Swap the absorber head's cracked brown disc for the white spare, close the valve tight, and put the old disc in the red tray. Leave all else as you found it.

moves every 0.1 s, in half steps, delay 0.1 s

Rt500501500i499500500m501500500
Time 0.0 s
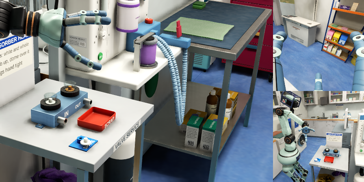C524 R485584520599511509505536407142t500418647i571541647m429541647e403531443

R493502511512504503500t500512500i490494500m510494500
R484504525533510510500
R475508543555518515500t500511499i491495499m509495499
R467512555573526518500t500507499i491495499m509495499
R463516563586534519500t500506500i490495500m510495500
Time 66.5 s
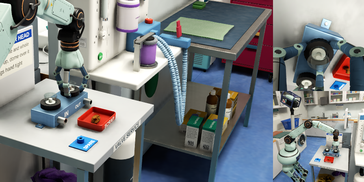C524 R454662605500600500581500442057t500463646i534516646m472521646e429571528

Rt500496500i503502500m496501500
R500498500t500487500i510507499m487505500
R500490500i509508500m484505500
R500478500t500492500i506506500m488503500
R500468500m495500500
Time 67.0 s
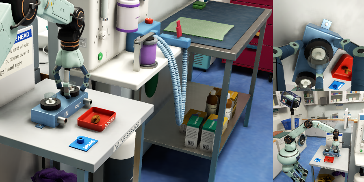C524 R454661605500600500583500444079t500452646i542522646m461525646e429570527

R499464498506502498500i500501500
R498464497512502496500
R498456494519500492500
R498448491527500492500
R496444485531502491500
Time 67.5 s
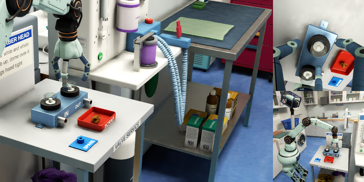C524 R454651605503600509582502443085t500450646i544525646m456526646e427562521

R497444480533502490500
R494446477533502490500
R493450475533502490500
R493456475533502490500
R493462472534502491500
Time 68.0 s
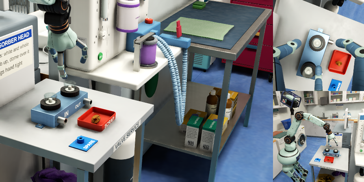C524 R453636601513592538582512444085t500450646i544525646m456525646e420544501

R493470472533502490500
R493476475530502489500
R492482481525500493500
R496490485519500495500
R498496491512502496500
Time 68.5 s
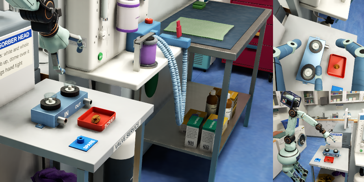C524 R451627594521575563583521448085t500450646i544525646m456525646e415536484

hold
R500500500
hold
hold
hold
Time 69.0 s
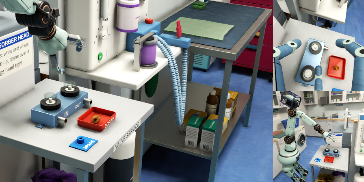C524 R451627593522571567583522448085t500450646i544525646m456525646e414535482

hold
hold
hold
hold
hold
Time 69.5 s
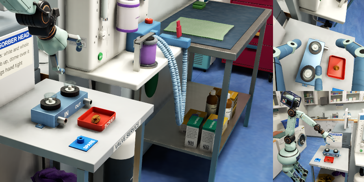C524 R451627593522571566583522448085t500450646i544525646m456525646e414535482

done
